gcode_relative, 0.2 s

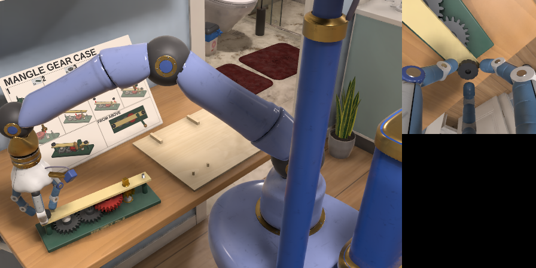R 434 433 88, 0 0 -100, -19 98 0, 35, tips 0 -26 146, 22 13 146, -22 13 147. Base. Camera -393 658 843, 62 -53 -58, -66 -75 -1

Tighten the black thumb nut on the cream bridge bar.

G91 G1 X0.1 Y-0.1 Z-0.5 A0.2 B-0.1 C23.9 S35.5
